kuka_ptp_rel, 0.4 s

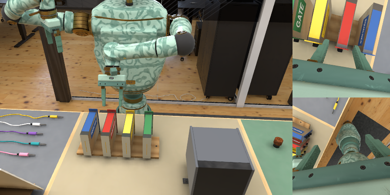R joints 135 74 -89 132 -111 142 -121, 299 -307 354, 0 0 -100, -77 -64 0, 110. L joints 104 4 -102 107 -147 103 -106, 461 -43 168, 49 1 -87, 0 -100 -1, 58. Torso joints 358. Base. Camera 1268 128 757, -82 -3 -56, -4 100 1

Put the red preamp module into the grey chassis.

R: PTP_REL {A1 0.04, A2 0.12, A3 -0.05, A4 0.01, A5 -0.07, A6 0.06, A7 -0.15}
L: PTP_REL {A1 0.01, A2 -0.38, A3 -0.21, A4 -0.26, A5 -0.27, A6 -0.30, A7 -0.05}
